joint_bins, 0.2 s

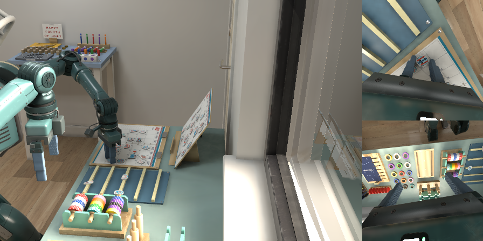R joints 130 68 -94 120 -59 111 -122, 316 -284 295, 0 0 -100, 0 100 0, 110. L joints 94 60 -113 117 -97 72 -93, 390 259 5, 0 0 -100, -49 87 0, 35. Torso joints 323. Base. Camera 576 -1168 795, 5 91 -41, 100 -5 2

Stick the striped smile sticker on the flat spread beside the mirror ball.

128 128 128 128 128 128 128 255 130 129 130 129 130 131 127 80 128 128 128 128
